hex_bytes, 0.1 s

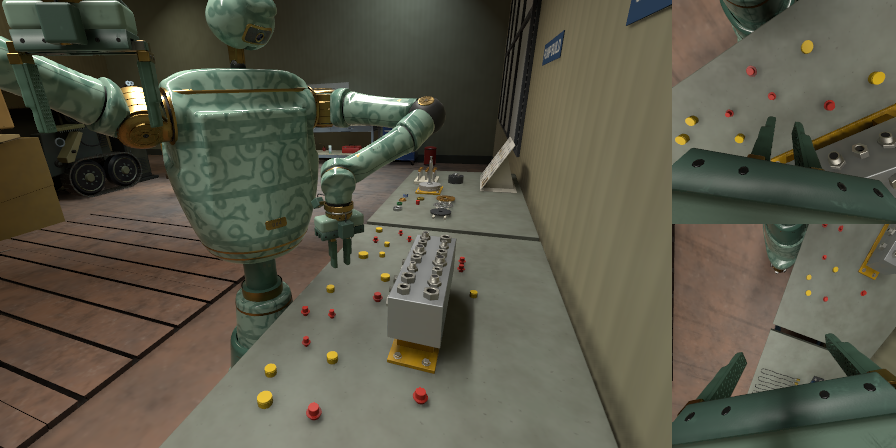R -286 12 434, 0 100 0, 98 0 21, 110. L -4 377 765, -1 100 1, 90 0 44, 24. Base. Camera 1395, -1 34 94, 100 4 0

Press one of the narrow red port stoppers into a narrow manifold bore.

8008008008008008000007FF79F8DB804802825C76800800800
